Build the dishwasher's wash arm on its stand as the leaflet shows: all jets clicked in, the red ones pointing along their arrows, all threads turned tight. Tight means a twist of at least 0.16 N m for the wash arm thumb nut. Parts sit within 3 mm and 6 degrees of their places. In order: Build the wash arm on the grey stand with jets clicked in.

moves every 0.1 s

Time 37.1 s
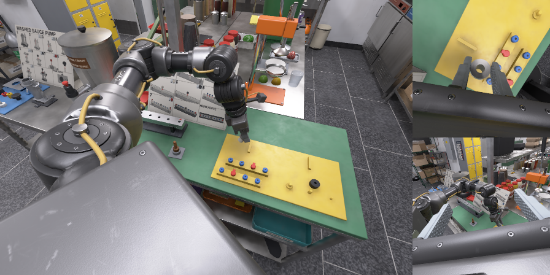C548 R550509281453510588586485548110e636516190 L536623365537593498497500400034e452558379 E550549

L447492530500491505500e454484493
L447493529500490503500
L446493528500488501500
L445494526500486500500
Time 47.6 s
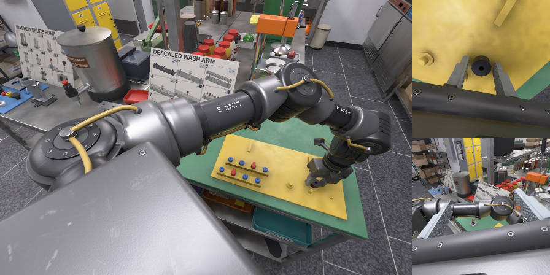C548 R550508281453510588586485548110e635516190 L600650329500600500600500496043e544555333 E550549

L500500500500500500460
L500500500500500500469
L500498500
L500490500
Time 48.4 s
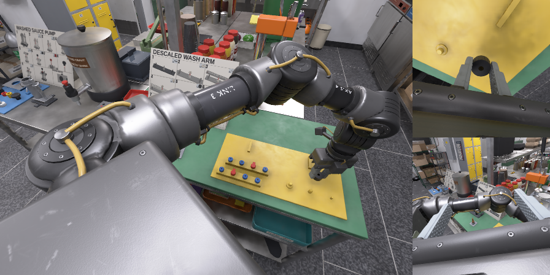C548 R550508281453510588586485548110e635516190 L597636331501600498600500503030e541547339 E550549

L459474522492478499500e455486552
L452485527491473499500e445495557
L449491529490471498500e437501555
L449495528490471497500e432509548
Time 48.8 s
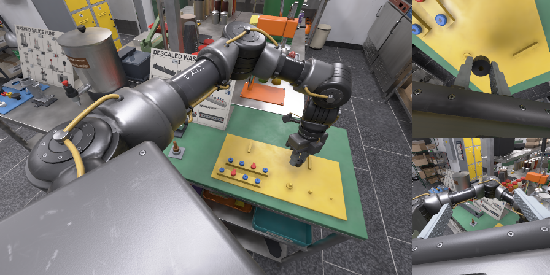C548 R550509281453510588586485548110e636516190 L578631341506599487592499539030e520545360 E550549

Re501499501 L449495527491471496500e427510544
L450494527492472495500
L451494528493472495500
L451494529493472494500
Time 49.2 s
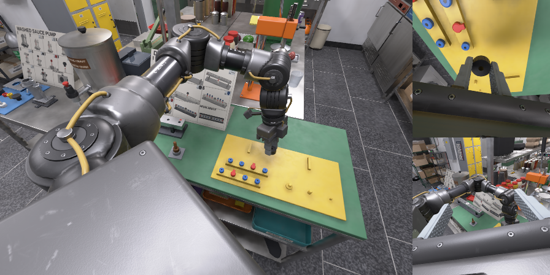C548 R550510281453510588586485548110e636517190 L558629353520596482569499572030e490549376 E550549

L451495528494472494500
L450495528495471494500
L451494528497471494500
L450495528498471495500
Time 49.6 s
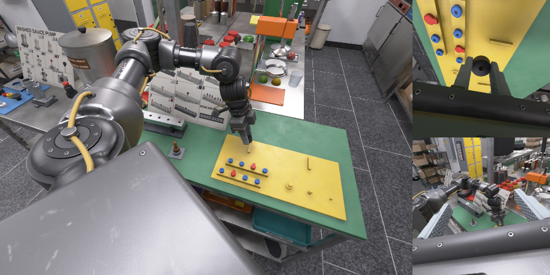C548 R550510281453510588586485548110e636517190 L541628363533593486539500592030e458552380 E550549

L449495528499472496500
L449496529499472496500
L448497529499471497500
L447498528500471499500
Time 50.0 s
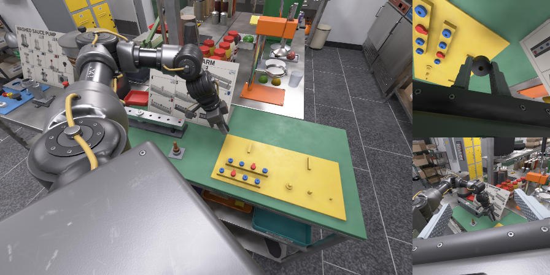C548 R550510281453510588586485548110e636517190 L517626376541591502495500600030e431552374 E550549

L447497528500471500500
L446497528500470501500
L445498527499470502500
L444499527499470504500
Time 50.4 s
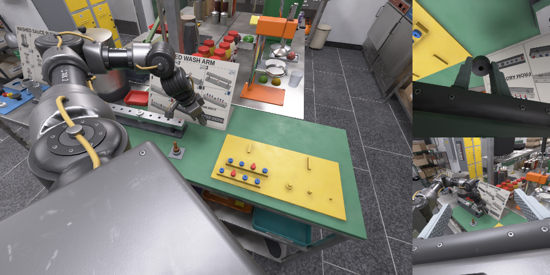C548 R550510281453510588586485548110e636517190 L495625387536592518455500589030e413550366 E550549

L444499528498470505500
L444500527496471505500e481499486
L444500525495471506500e484500488
L443500524493470506500e489501491
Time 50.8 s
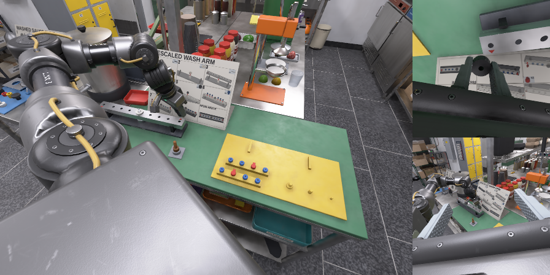C548 R550509281453510588586485548110e636516190 L472624398520595524423500563030e404548359 E550549

L444500523492470506500e493499495
L443501523491470505500e496500497
L444501522491471505500e498500500
L445501522490471504500e501500502
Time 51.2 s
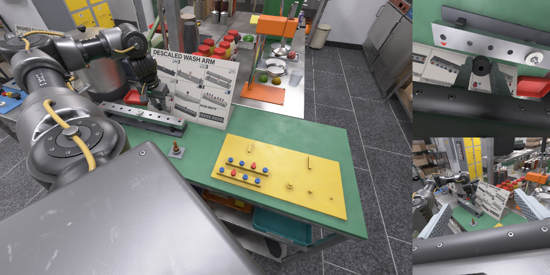C548 R550509281453510588586485548110e636516190 L449624407505599516403501526030e401548357 E550549

L448501521490473503500
L461500516493479501500
L475500510496486501500
Re500500501 L483500507497491501500e504495503
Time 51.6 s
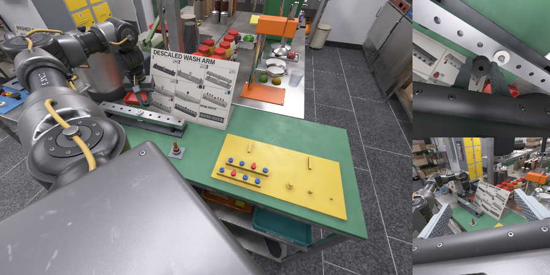C548 R550509281453511588586485548110e636516190 L435624413500600508400500499030e403548358 E550549

L484500507497492501500e505494503
Re500500500 L484501506497491500500e505494504
L484500507497491500500e505496503
Re500500500 L484503506497492500500e506498505
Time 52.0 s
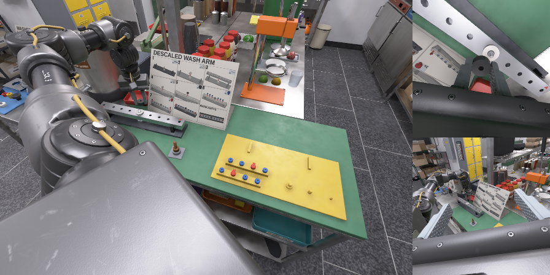C548 R550509281453510588586485548110e636517190 L428625415499600504401500488030e404547360 E550549

L485504507497492500500e506501504
L485507505497492500500e506505504
L490505504499494500500e504504503
Le501502501
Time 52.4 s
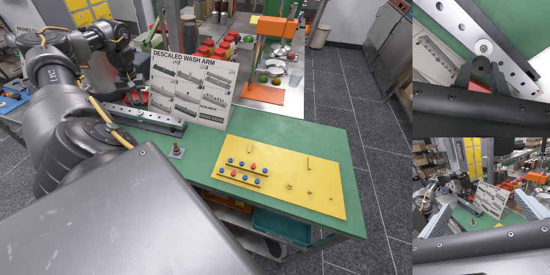C548 R550510281453511588586485548110e636517190 L423628418500600500403500478030e407548361 E550549

L499500500500500500500
hold
hold
L501500499500496500500
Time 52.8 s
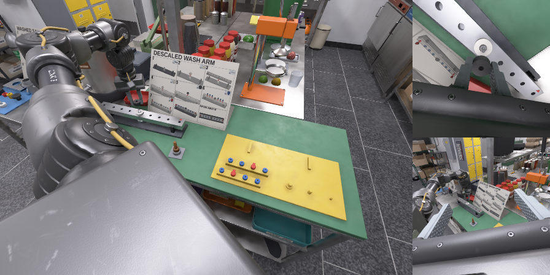C548 R550509281453510588586485548110e636517190 L423627418500600500403500478030e407548362 E550549

L501501498500492500500
Re500500500 L500501497500488500500e498493498
L500501496500486500500
L501501495500484500500
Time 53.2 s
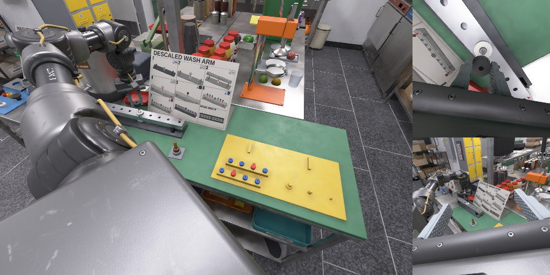C548 R550510281453510588586485548110e636517190 L423628417500600500408500461030e406546361 E550549

L502500495500484500500
L501500495500485500500
L501501496500486500500
L501502496500487500500
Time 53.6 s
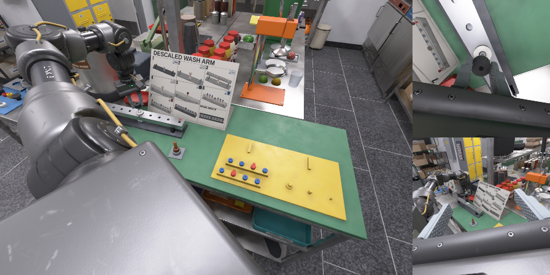C548 R550510281453510588586485548110e636517190 L423629415500600500417500445030e405544360 E550549

L501502497500488500500
L501503497500490500500
L500505497500492500500
L500507498
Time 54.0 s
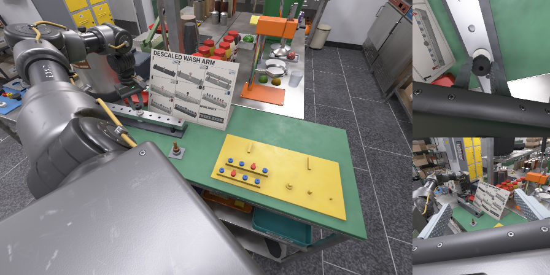C548 R550510281453510588586485548110e636517190 L424630414500600500426500433030e405544360 E550549

L500509499500498500500
L500510500
L500509500
L500505500
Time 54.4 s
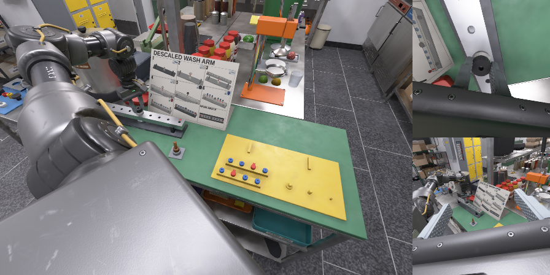C548 R550510281453510588586485548110e636517190 L424634414500600500427500432030e405545360 E550549

hold
L500501500
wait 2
L500501500500523500500
L500501500500546500500
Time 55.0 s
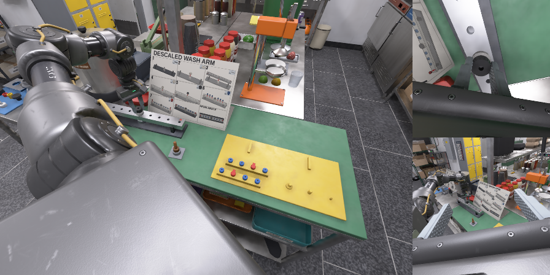C548 R550510281453510588586485548110e636517190 L424634414500600500420500440030e405545360 E550549

L500501500500559500500
L500501500500560500500
L500501500500560500500
L500501500500560500500
